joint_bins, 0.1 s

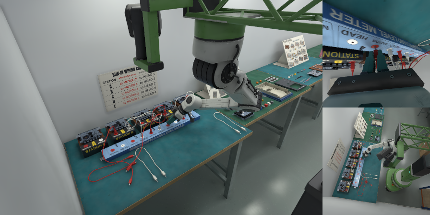R joints 91 53 -116 85 -90 35 122, 767 -103 68, 49 46 -74, -68 73 0, 12. Torso joints 536. Base. Camera -74 448 812, 73 -43 -53, -54 -84 -5

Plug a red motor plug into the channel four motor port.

127 126 128 125 129 127 125 0 128 128 128 128
